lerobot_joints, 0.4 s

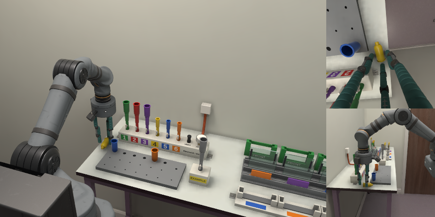R joints -65 61 48 77 -18 66 -49, 572 177 849, 0 0 -100, -58 81 1, 43. Torso joints 701. Base. Camera -390 -394 1641, 82 27 -50, 32 -95 2
{"j1.pos": -65.1, "j2.pos": 60.8, "j3.pos": 47.5, "j4.pos": 76.7, "j5.pos": -17.6, "j6.pos": 65.7, "j7.pos": -49.4, "grip.pos": 33, "t1.pos": 700.7, "forward.pos": 0.0, "left.pos": 0.0, "turn_left.pos": 0.0}

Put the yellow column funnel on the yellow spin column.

{"j1.pos": -65.6, "j2.pos": 61.5, "j3.pos": 48.7, "j4.pos": 77.2, "j5.pos": -16.8, "j6.pos": 63.4, "j7.pos": -48.9, "grip.pos": 33, "t1.pos": 700.7, "forward.pos": 0.0, "left.pos": 0.0, "turn_left.pos": 0.0}
